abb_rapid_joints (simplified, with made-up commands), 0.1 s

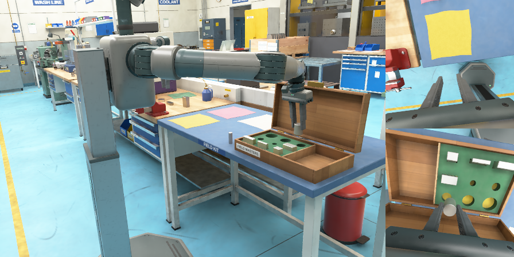R joints 86 46 -94 86 83 -75 32, 706 -331 133, 14 2 -99, -15 99 0, 37. L joints 100 89 -91 137 -84 96 -123, 360 439 248, 0 0 -100, 15 -99 0, 41. Torso joints 799. Base. Camera -264 -1387 566, 38 88 -30, 91 -41 -5
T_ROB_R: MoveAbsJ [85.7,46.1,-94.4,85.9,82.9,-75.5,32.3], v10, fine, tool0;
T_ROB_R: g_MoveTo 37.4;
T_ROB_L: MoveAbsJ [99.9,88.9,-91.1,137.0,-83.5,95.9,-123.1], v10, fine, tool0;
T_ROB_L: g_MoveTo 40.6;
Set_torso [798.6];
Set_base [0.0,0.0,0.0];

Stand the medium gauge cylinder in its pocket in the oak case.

T_ROB_R: MoveAbsJ [83.3,46.2,-94.9,83.4,81.7,-72.7,30.1], v200, fine, tool0;
T_ROB_R: g_MoveTo 0.1;
